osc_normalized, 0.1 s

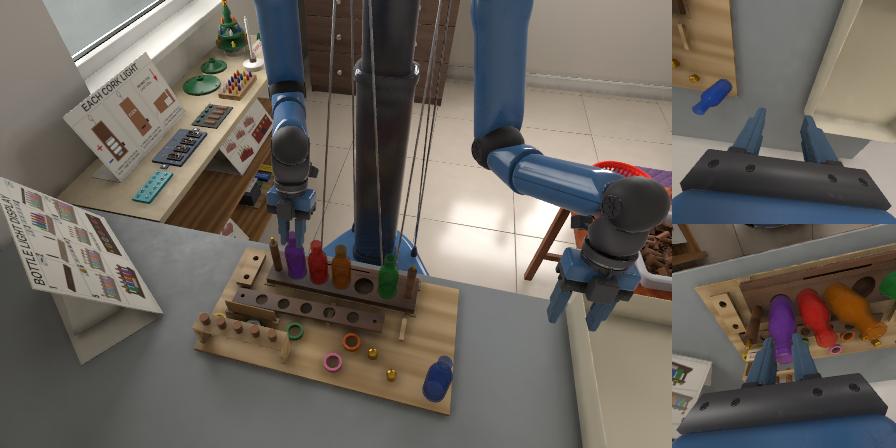R 395 -110 160, 26 0 -97, 0 100 0, 25. L 507 432 242, 20 0 -98, 0 100 0, 50. Base. Camera 936 157 855, -65 -20 -74, -26 96 -3

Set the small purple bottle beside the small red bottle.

[-0.002, 0.002, -0.028, 0.000, 0.000, 0.000, 1.00, 0.000, 0.000, 0.000, 0.000, 0.000, 0.000, -0.07, 0.000, 0.000, 0.000]
